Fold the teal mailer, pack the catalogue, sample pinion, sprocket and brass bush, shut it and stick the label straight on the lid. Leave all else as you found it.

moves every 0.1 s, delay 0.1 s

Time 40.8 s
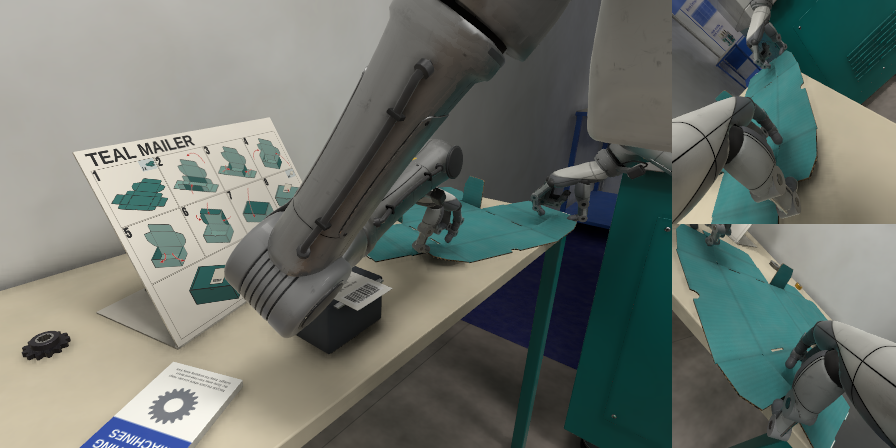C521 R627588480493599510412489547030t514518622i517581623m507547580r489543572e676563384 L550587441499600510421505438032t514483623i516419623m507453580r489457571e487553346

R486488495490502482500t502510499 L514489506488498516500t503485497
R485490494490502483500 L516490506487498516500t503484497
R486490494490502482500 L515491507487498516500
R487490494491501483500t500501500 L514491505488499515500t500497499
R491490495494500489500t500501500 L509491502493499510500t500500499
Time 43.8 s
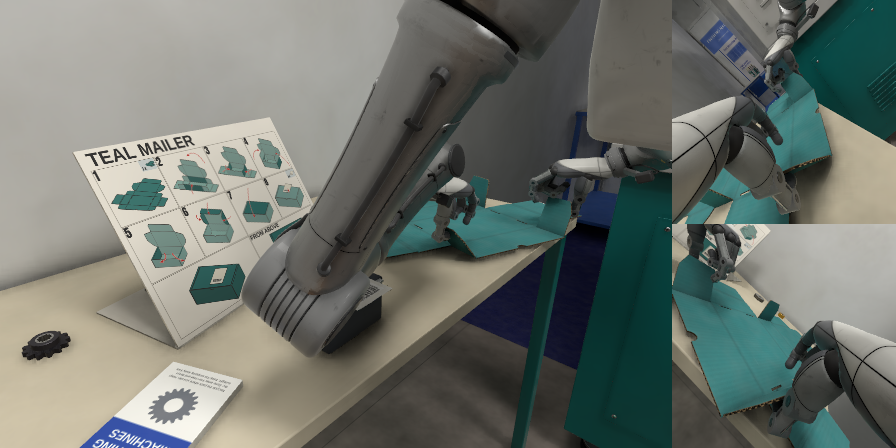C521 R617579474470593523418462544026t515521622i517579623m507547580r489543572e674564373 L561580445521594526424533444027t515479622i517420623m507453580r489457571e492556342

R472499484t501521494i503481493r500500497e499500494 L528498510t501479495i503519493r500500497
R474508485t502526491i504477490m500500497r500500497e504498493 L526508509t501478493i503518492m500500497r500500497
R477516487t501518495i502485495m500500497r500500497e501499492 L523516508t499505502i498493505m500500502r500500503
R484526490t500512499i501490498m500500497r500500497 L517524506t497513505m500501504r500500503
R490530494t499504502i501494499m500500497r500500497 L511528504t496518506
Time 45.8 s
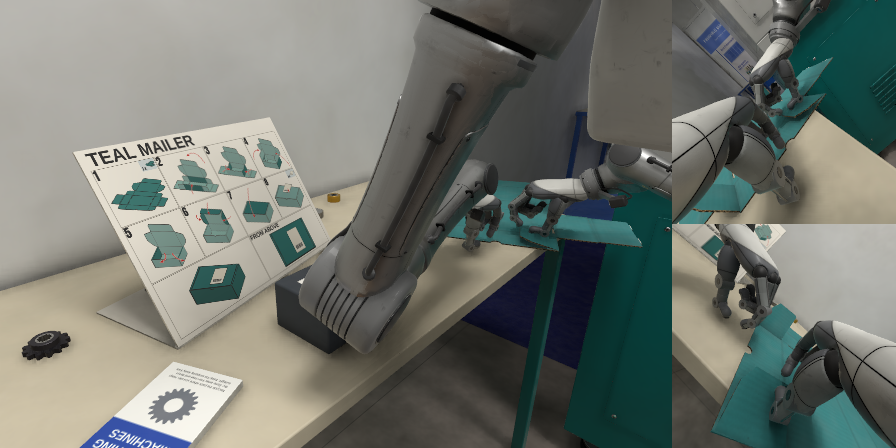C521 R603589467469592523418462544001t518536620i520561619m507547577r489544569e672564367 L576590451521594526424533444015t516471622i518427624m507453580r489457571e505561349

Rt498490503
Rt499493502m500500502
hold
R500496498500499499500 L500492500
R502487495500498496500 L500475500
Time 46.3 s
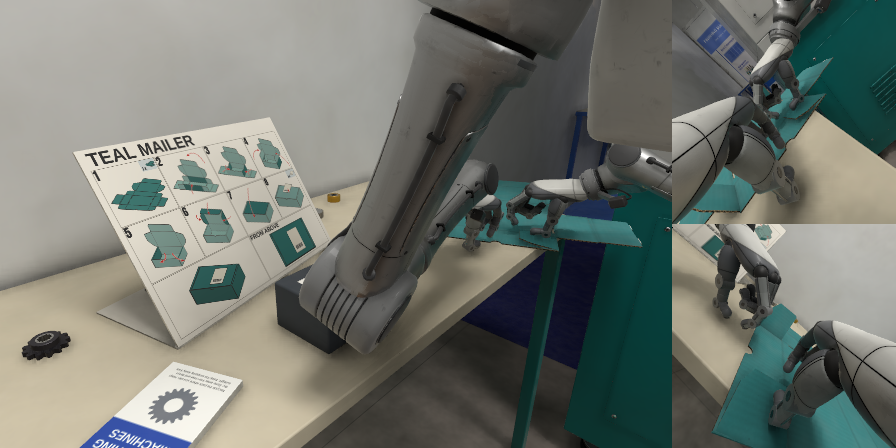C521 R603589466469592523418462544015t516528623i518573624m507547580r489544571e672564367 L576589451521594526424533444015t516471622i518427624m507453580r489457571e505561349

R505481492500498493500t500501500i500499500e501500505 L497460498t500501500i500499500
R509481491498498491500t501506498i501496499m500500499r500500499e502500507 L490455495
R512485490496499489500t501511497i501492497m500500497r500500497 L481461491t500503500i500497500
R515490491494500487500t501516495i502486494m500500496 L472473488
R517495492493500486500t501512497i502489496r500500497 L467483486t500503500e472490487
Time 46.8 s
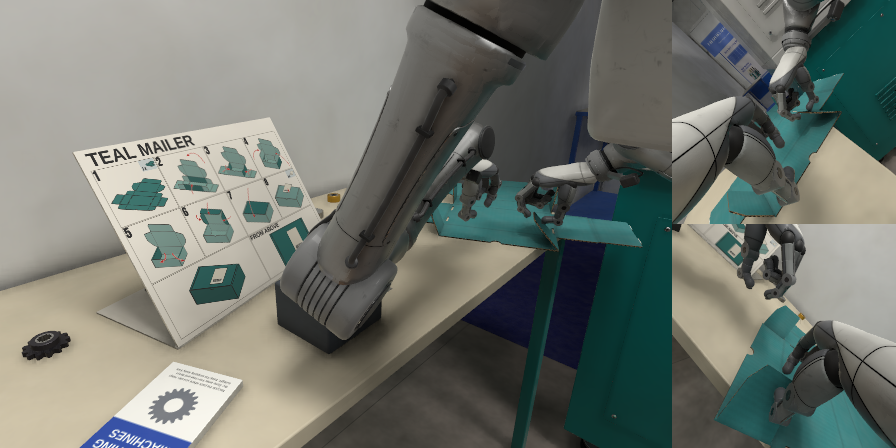C521 R608582462483597519413476543007t517534621i518567622m507547578r489544570e674564369 L571571449521594527424533444017t516473622i518426624m507453580r489457571e500558352

R517499492494499488500t500509498i501492498m500500497r500500497 L464487485t499504501i499496500e471489484
R516503491495498490500t500508499i501493499m500500497r500500497 L464488485i499498500e470487484
R515505491496498491500t499507499i501492498m500500497r500500497 L465489485500501500500t499505500i499495500e470486484
R513504493496498493500t500508499i502490497m500500497r500501497 L470490487
R508503495t500507499m500500497r500501497 L483494493
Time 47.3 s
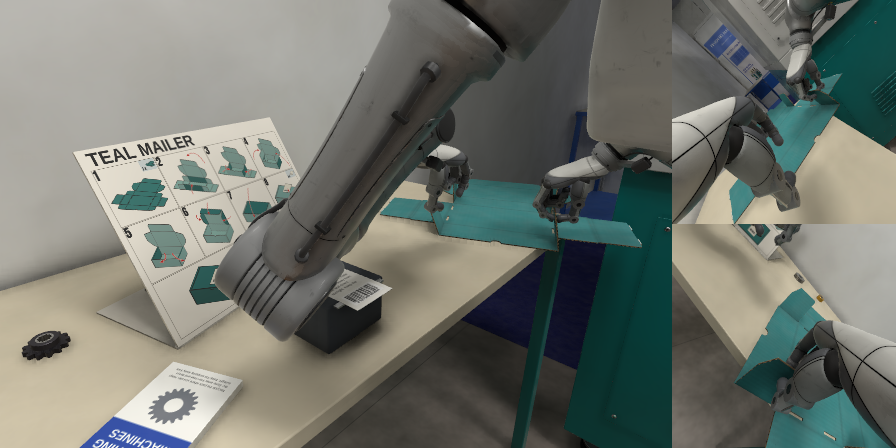C521 R617582458501600510409497542000t519544619i520560620m507547572r489544565e679562374 L552565442521594527423533445025t515478622i517421624m507453580r489457571e485552343

R503503498499499498500t499504500i501495499m500501497r500501497 L495498498
Rt499502500i499499500r500501497
Rt499502500i499499501m500501498
Rt500503500m500501498r500501498
Rt499504499i500497499m500501499
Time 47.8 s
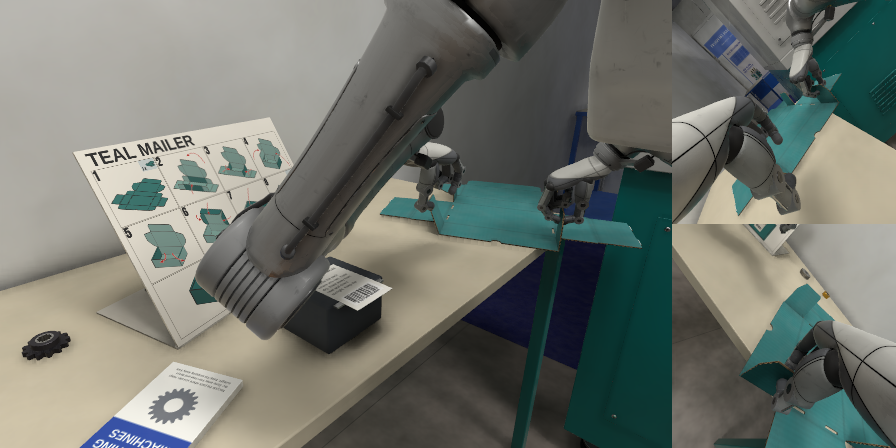C521 R618583458504600508409500541000t519543621i520559622m507548568r489546560e681562375 L550564441521594526423533445028t515480622i516419624m507453580r489457571e481550341

Rt500510497i502492496m500500501r500500501
Rt501515494i503487492m500500501
Rt501515494i503487493r500500501
Rt501516493i503486492r500501499
Rt501515493m499500500
Rt501516493
Rt501516493
Rt501516493
Rt501516493m501500500
Rt501516493
Rt501516493
Rt501516493
R499500500t501516493
R495500500500497501500t501516493
R491500501500492501500t501516493
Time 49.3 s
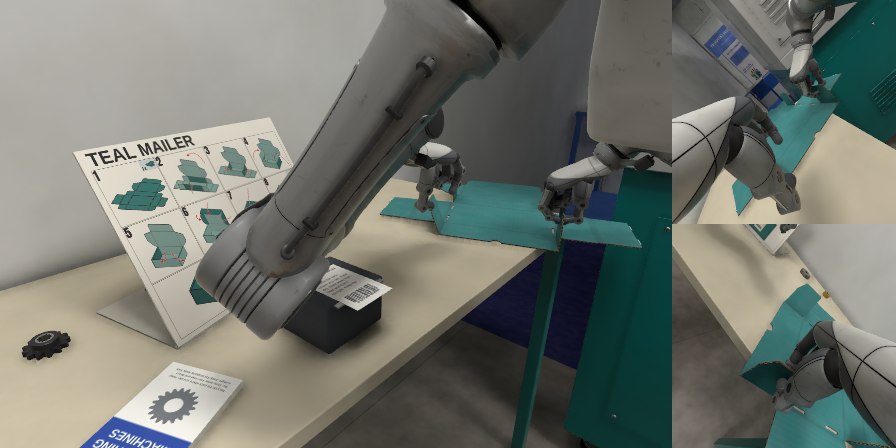C521 R618583457504600508409500541000t519544621i520558621m507549568r489547560e681562376 L550564441521594527423533445028t515480622i516419624m507453580r489457571e481550341

R488500502500490500500t501516493i503485492
R488500502500489500500t501516493
R488500502500489501500t501516493
R490500502500489501500t501516493
R491500503500490501500t501516493
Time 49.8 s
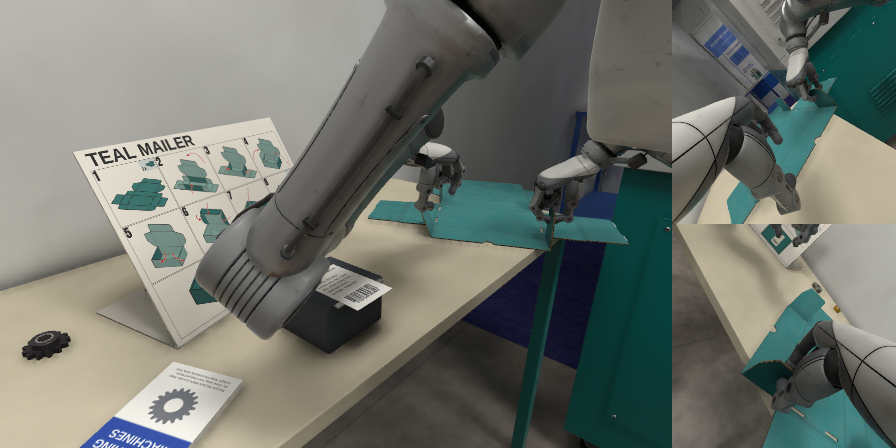C521 R613583459502600508403500526000t519544621i520558622m507549568r489547560e682561383 L550564441521594526423533445028t515480622i516419624m507453580r489457571e481550341

R492500503500490500500t501516493
R493500504500489500500t501516493
R495500504500489501500t501516493
R497500505500489501500t501516493e502496515
R499500505500490501500t501516493
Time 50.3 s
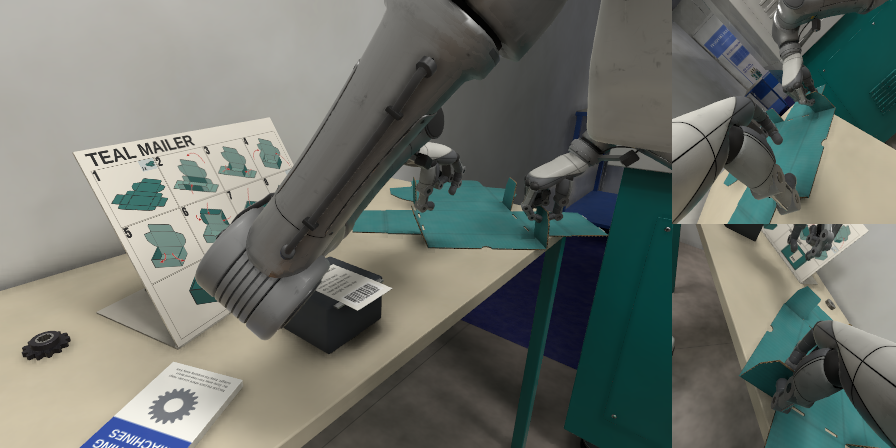C521 R609583461501600509400500508000t519543621i520557622m507549568r489547560e684559393 L550564441521594527423533445028t515480622i516419624m507453580r489457571e481550341

R500500505500490500500t501516493
R502500506500489500500t501516493
R503500507500489500500t501516493
R504500507500490501500t501516493
R504500505500493500500t501516492
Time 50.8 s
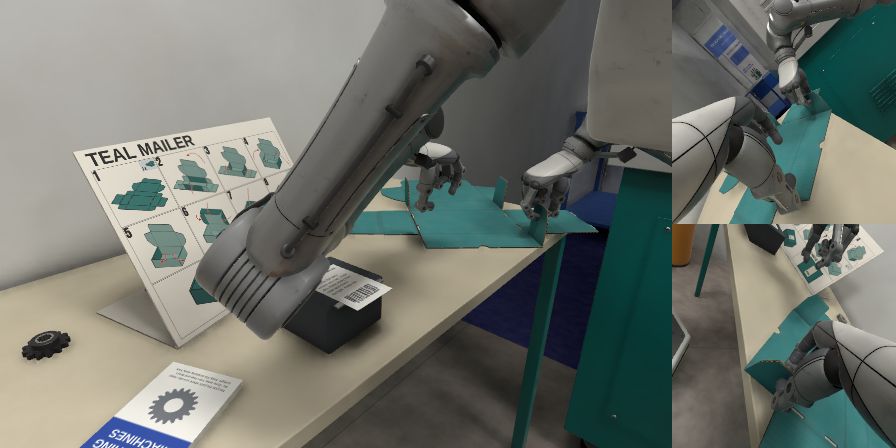C521 R609583464499600509401500489000t519543621i520558622m507549568r489547560e687556401 L550564441521594527423533445028t515480622i516419624m507453580r489457571e481550341

Rt501516492
Rt501516492
Rt501516492
Rt501516492
R502500501500496500500t501516492
R505501503500492500500t501516492
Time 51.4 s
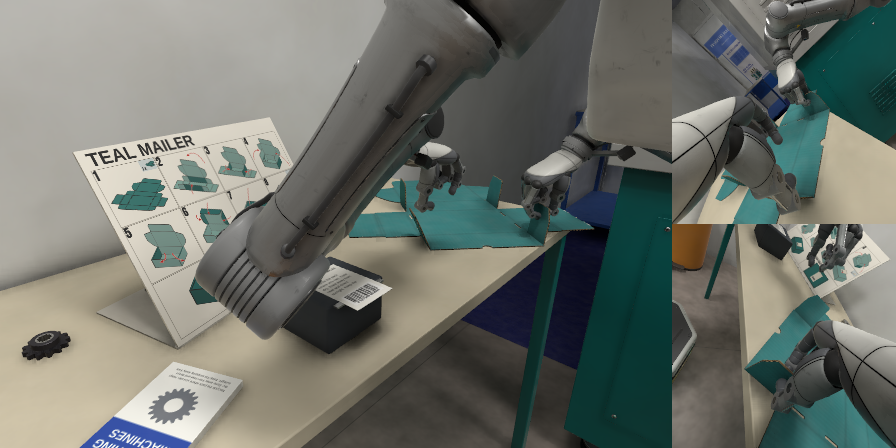C521 R610583465498600508401500483000t519543621i520558622m507549568r489547560e688554404 L550564441521594526423533445028t515480622i516419624m507453580r489457571e481550341

R506501504501490500500t501516492
R507501504501490500500t501516492
R507501504500490500500t501516493
R507501505500490500500t501516493
R507502505500490500500t501516492
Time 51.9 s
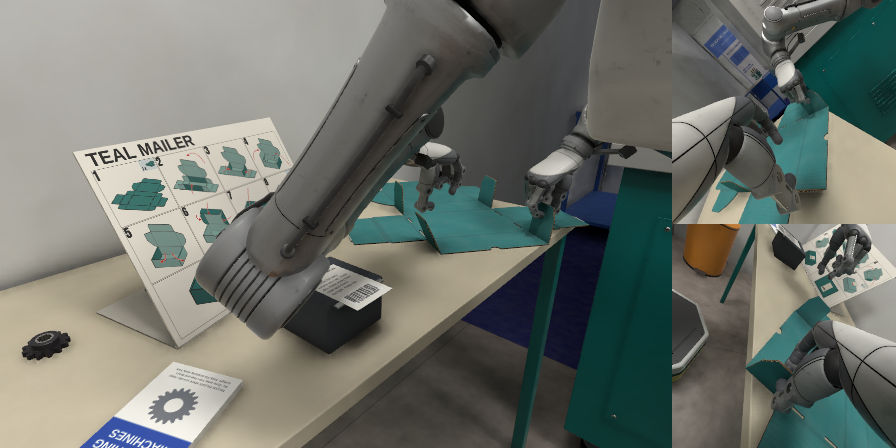C521 R613583467497600508405500468000t519543621i520558622m507549568r489547560e691551409 L550564441521594527423533445028t515480622i516419624m507453580r489457571e481550341

R507502504500490500500t501516492e500495512
R507502504500490500500t501516492
R507502505500490500500t501516493
R505502503500492499500t501516493
Rt501516493
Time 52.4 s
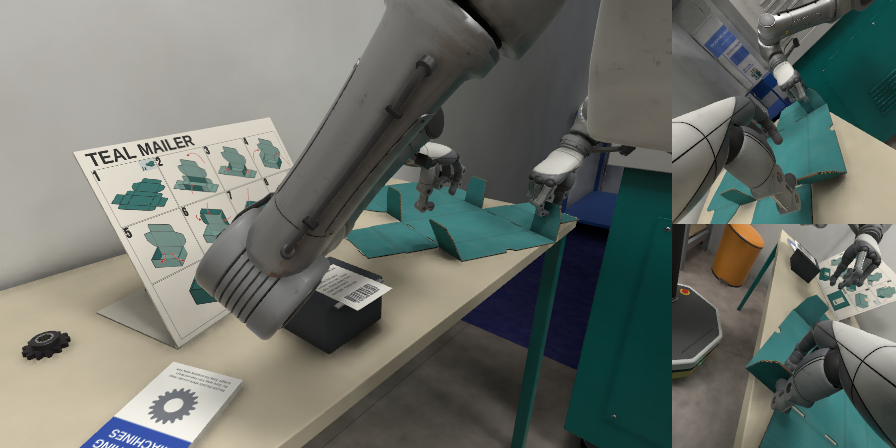C521 R616583470495600507412499453000t519543621i520558622m507549568r489547560e692548415 L550564441521594527423533445028t515480622i516419624m507453580r489457571e481550341

Rt501516493
Rt501516493
R500499499500500500500t501516493
Rt501516493
Rt501516493
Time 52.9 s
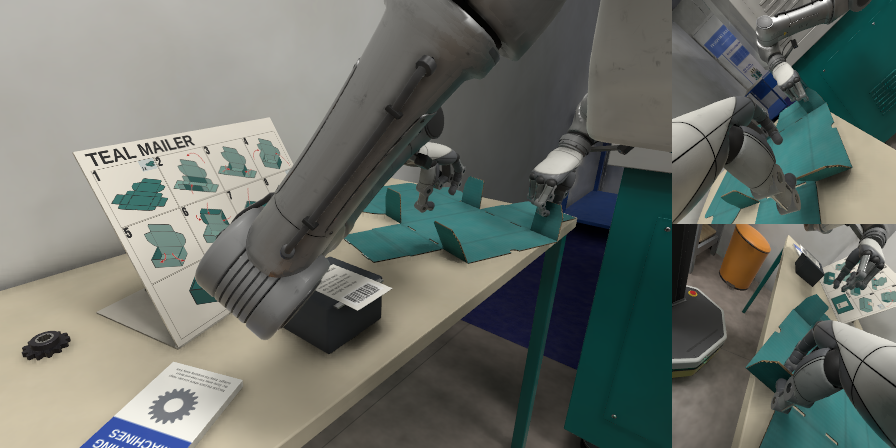C521 R616583470495600507413499450000t519543621i520557622m507549568r489547560e692547416 L550564441521594527423533445028t515480622i516419624m507453580r489457571e481550341

Rt501516492
R500499499t501516492
Rt501516492
Rt501516493
Rt501516493
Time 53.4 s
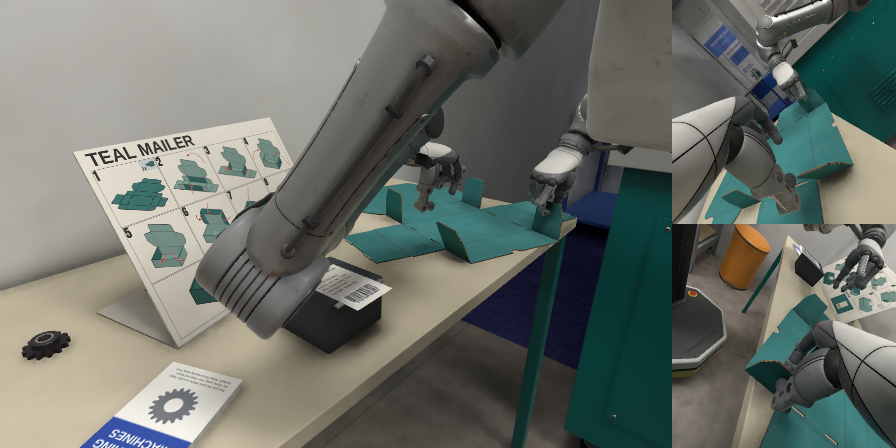C521 R617583470495600507413499450000t519543621i520558622m507549568r489547560e692547416 L550564441521594526423533445028t515480622i516419624m507453580r489457571e481550341

Rt501516493
Rt500509496i501492495
Rt500501500i500499500
Rt500499500i501500500
Ri500501500
Rt500499500
Ri500501500
Rt500498500i500502500
Rt500498499i500502500
hold
Rt500498500i500501501m500499504r500498504
Rt499496501i499504501m500498507r500499505
Rt499496501i499505501m500498508r500499506
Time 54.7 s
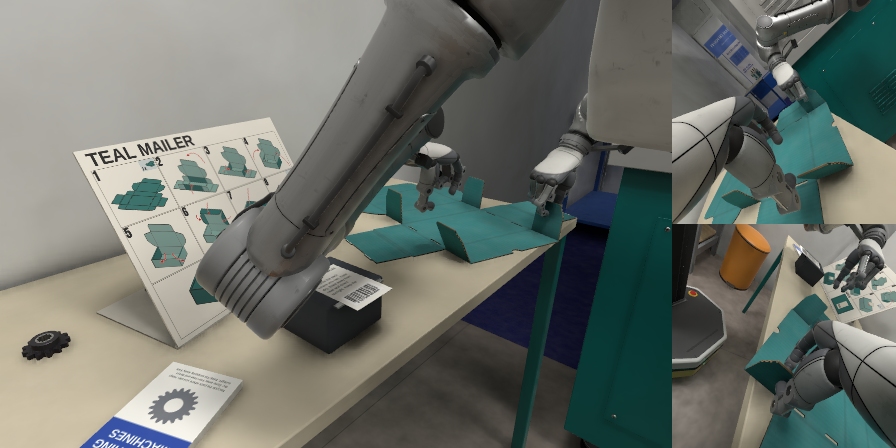C521 R617583470495600507413499450000t518539621i520561622m507548569r489546561e692547416 L550564441521594526423533445028t515480622i516419624m507453580r489457571e481550341

Ri499504501m500498505r500499506
Rm499499506r500499505
Rt499497500i499503500m499501505r500498504
Rt499496500i499503500m500500502
Rm500501501r500499502
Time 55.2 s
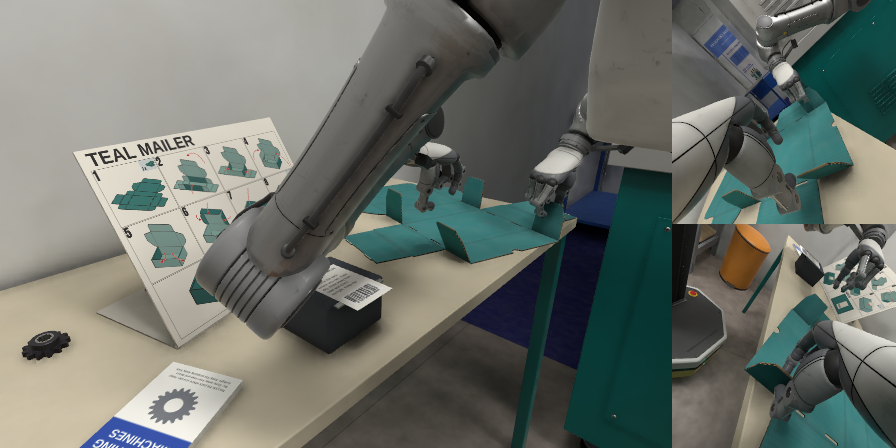C521 R617583470495600507413499450005t517535622i519567624m507546578r489544570e692547416 L550564441521594526423533445028t515480622i516419624m507453580r489457571e481550341

Rm500501501r500500501
R500494499t500497500i500503500
R500484499
R500475499t500497500i500503500
R499470499t499496500i499504500
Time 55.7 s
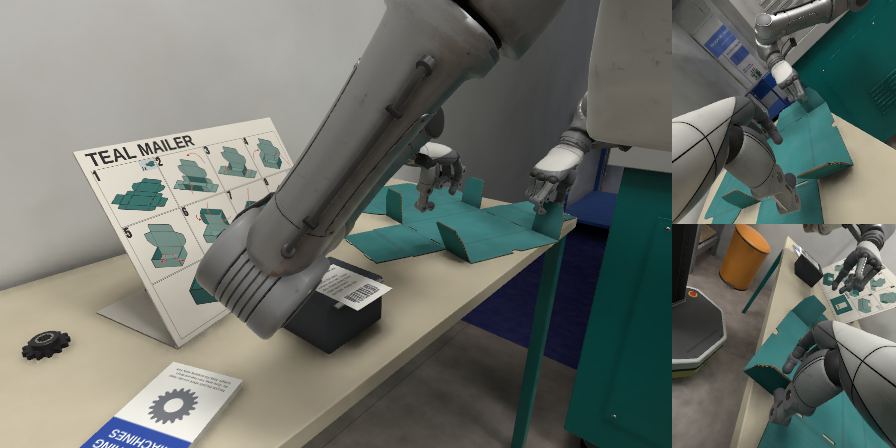C521 R617580470495600507414499450013t516530622i518571624m507547580r489543571e693546417 L550564441521594526423533445028t515480622i516419624m507453580r489457571e481550341

R492468502499501499500i499503500
R481467508497502498500t499496500i499503500
R468469514495504497500i500502500e471495538
R460472519494505497500i500502500e463493542
R456474520493505497500t500498500i500502500e463487544
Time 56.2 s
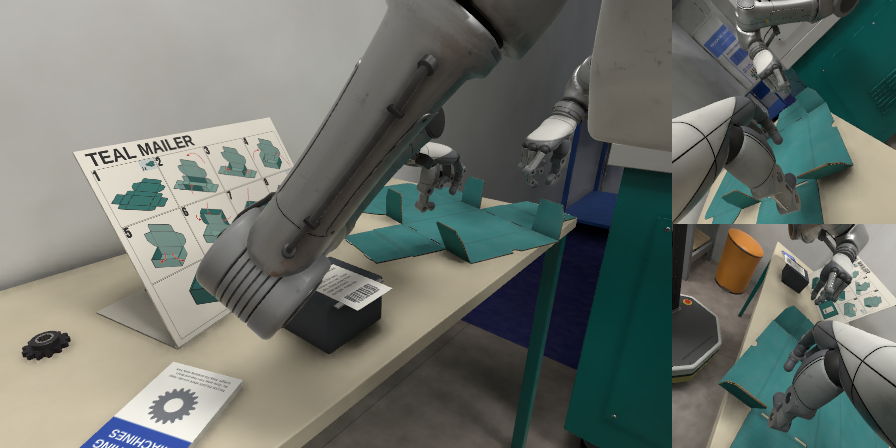C521 R610564474498600504412500452020t516525622i517576624m507547580r489543571e688542429 L550564441521594527423533445028t515480622i516419624m507453580r489457571e481550341

R456474520493505497500
R464478515495504497500
R481487507
R495496501500501500500
hold
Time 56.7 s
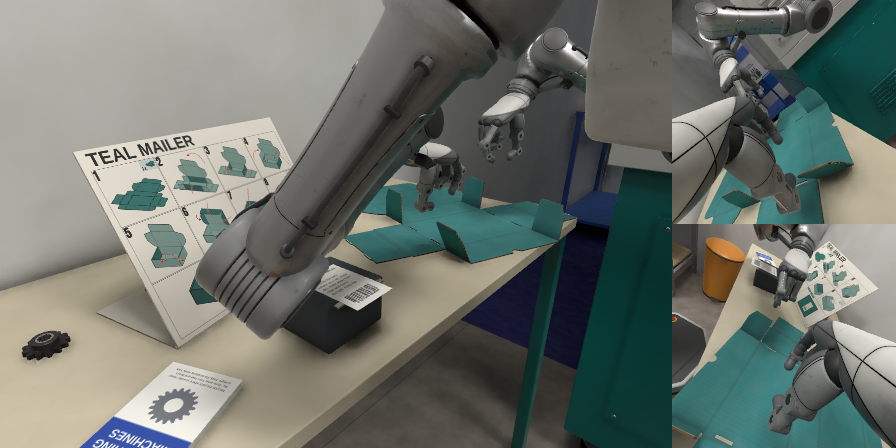C521 R591554482503600494409501459023t515524622i517578624m507547580r489543571e672536446 L550564441521594526423533445028t515480622i516419624m507453580r489457571e481550341

hold
hold
hold
R500500499
hold
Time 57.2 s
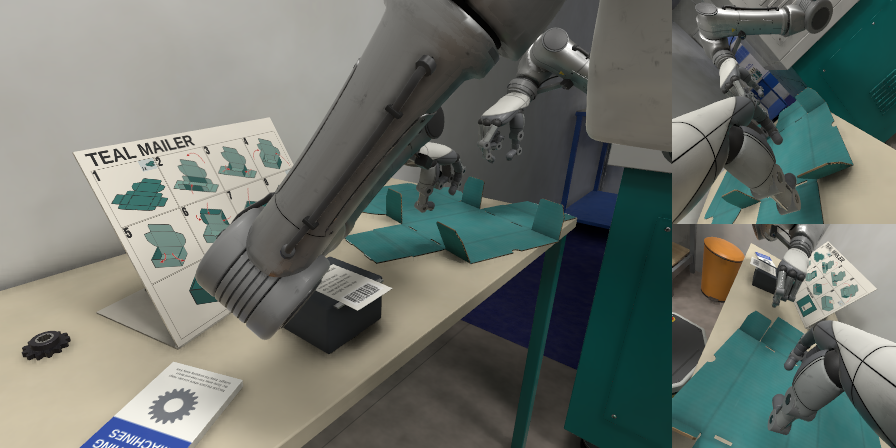C521 R592554482503600494409500459023t515524622i517578624m507547580r489543571e672537446 L550564441521594526423533445028t515480622i516419624m507453580r489457571e481550341

hold
hold
Rt500499501i500503500
Rt498489507i500517502m499503511r500500505
Rt494470510i502536501m498526534r498507525
Rt492453502i504550493m499568539r497543548
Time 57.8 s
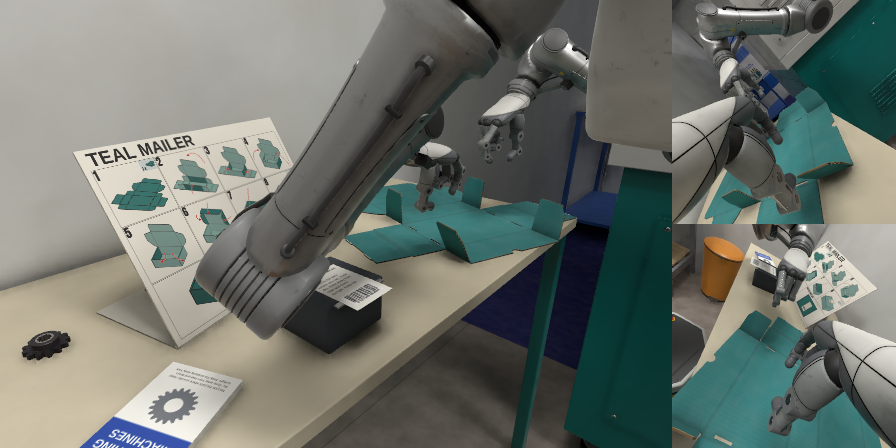C521 R592554482503600494409500459033t514518626i517587625m506548586r489543574e672537446 L550564441521594526423533445028t515480622i516419624m507453580r489457571e481550341

Rt493449487i507542490m501587521r497581539
Rt496465484i506530487m502570500r501586514
Rt498482488m501535490r502557492
Rm500512493r502523491
Rt500496495i501502498m500504497r501512493
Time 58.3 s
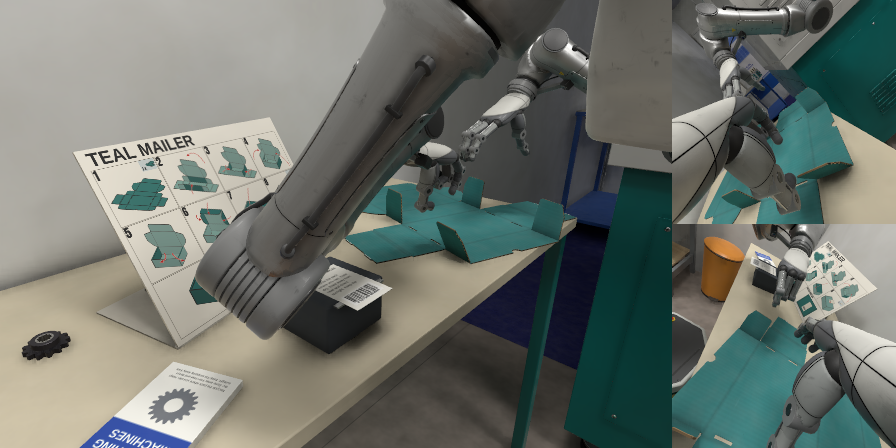C521 R592554482503600494409500459104t506463618i524641613m506640614r489634613e672537446 L550564441521594526423533445028t515480622i516419624m507453580r489457571e481550341

hold
Rt500500499i500498502m500499502r500501501
R499502499i500500501m500500501
R498504499t499504503i500498502m500499501r500495505
R497505500t500501500m500498501r500499501
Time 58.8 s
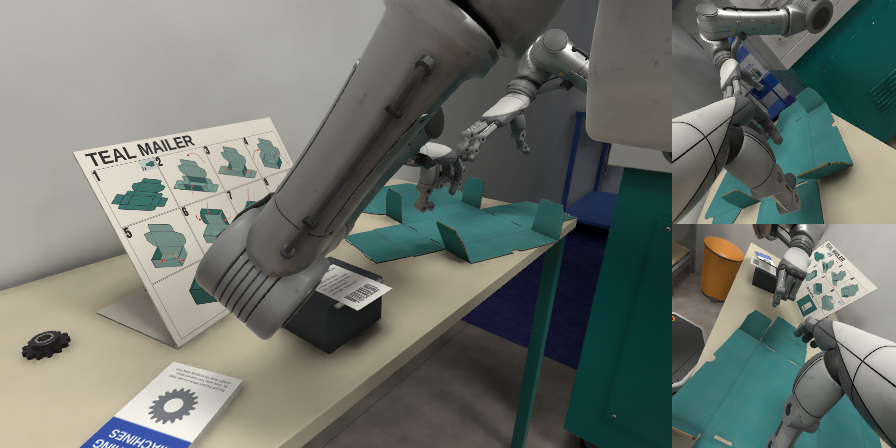C521 R591555482503600494409500459104t506462615i525641613m506642613r489640612e672537446 L550564441521594526423533445028t515480622i516419624m507453580r489457571e481550341

R498504500t500504503i500495505m500495505r500496503
R498504500t501505503i500493507m500492508r500494505
R498505499t500506506i500490509m500490509r500493506
R497505499t501509508i500489509m500489509r500492507
R497505500t501511507i500494505m500489508
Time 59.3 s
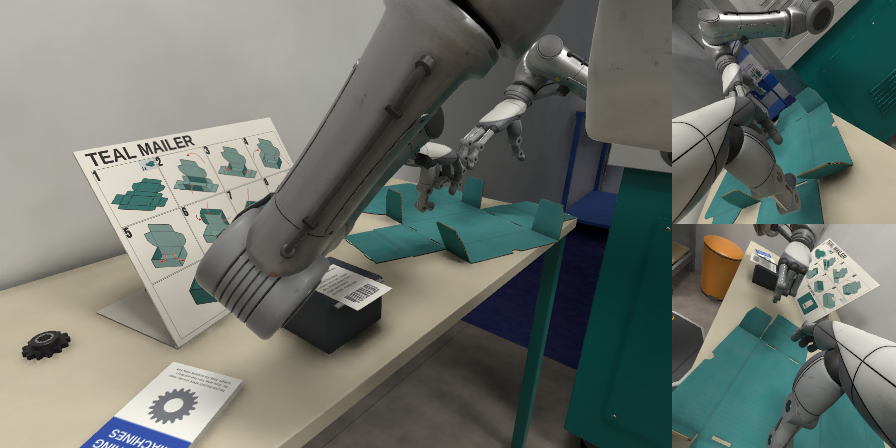C521 R590558483503600494409500459104t506468621i525632622m506632622r489633618e671538445 L550564441521594526423533445028t515480622i516419624m507453580r489457571e481550341

R497504500t501512506i500494504r500493505
R498504500i500494505m500495504r500494504
R498505500i500491506m500495503r500492505
R498505500t500502500i500489507m500494504
R498505499t500503501i500492504m500492505r500493505
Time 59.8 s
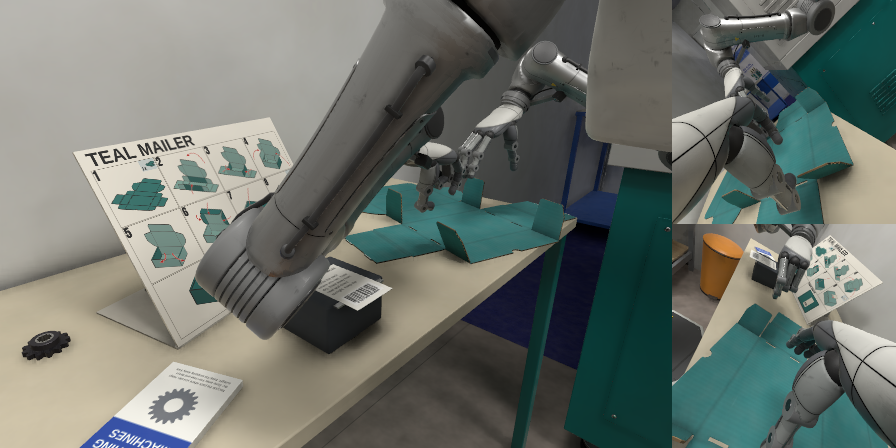C521 R589561483503600494409500459104t508482629i525621630m506621630r489622626e670538445 L550564441521594526423533445028t515480622i516419624m507453580r489457571e481550341

R498504499500499500500t501506504i500493504r500492505
R497505499t501506504i500494503m500493503r500490504
R497504500t500503501i500494502m500494501r500489502
R497505500t501504501i500492501m500492500r500490500
R498505500t501506502i500495500m500490500r500495500
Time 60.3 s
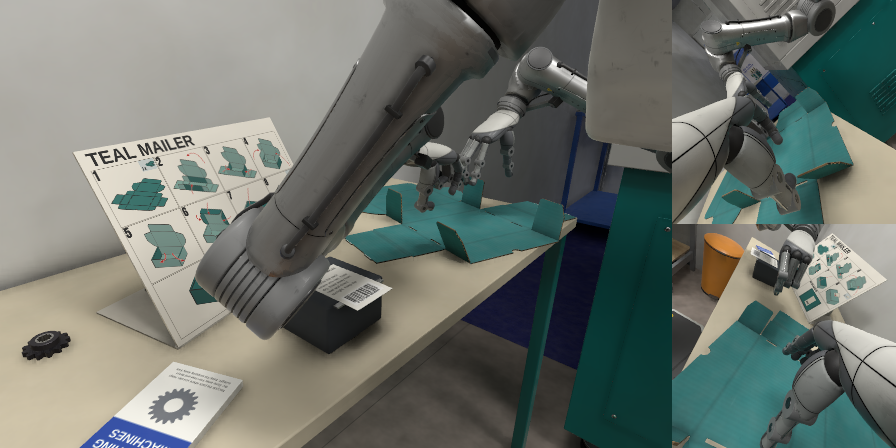C521 R588564483503600494409500458104t508487632i525608636m506611635r489608632e669539445 L550564441521594526423533445028t515480622i516419624m507453580r489457571e481550341

R498505500t501505501i500497499m500489500r500496500
R498505500t499493497i501499498m500495501r500494500
R497505500t499494497m500495500r500491500
R497505499t500498500i500496499m500494500r500490500
R497505499t501507502i500493499m500490499r499495500
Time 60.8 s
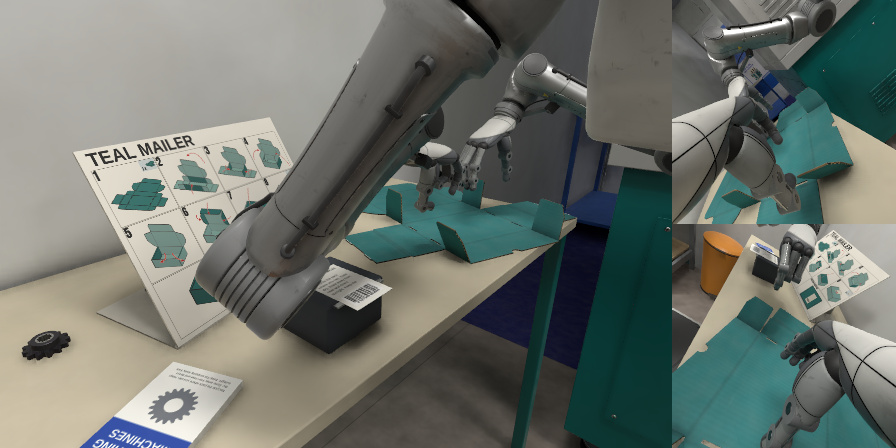C521 R586567484503600494409500458097t508486631i525601636m506599636r489598631e668540444 L550564441521594526423533445028t515480622i516419624m507453580r489457571e481550341

R498506500t501510503i500490500m500490500r499495500
R498507500t502511501i500490500m500494500r500495500
R497507500t502510500i500490500m500495500r500494500
R496508500t502510500i500490500m500495500r500492500
R496509500t502510500i500495500m500494500
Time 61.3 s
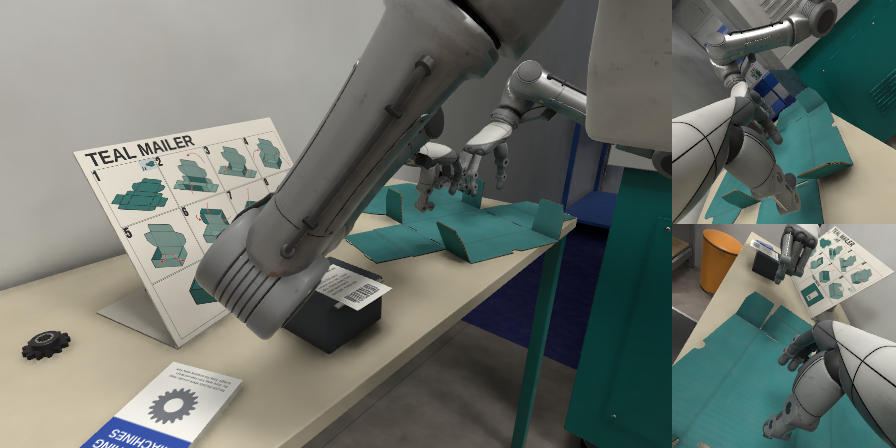C521 R585571484503600494409500458069t511501634i525586636m506588635r489589631e667541444 L550564441521594526423533445028t515480622i516419624m507453580r489457571e481550341

R496512500t502510500i500495500m500492500r500493500
R495516500t502511500i500494500r500495500
R494523501t502511500m500495500r500495500
R493528501t502511500i500495500m500495500r500495500
R493530500t502511500i500497500r500495500
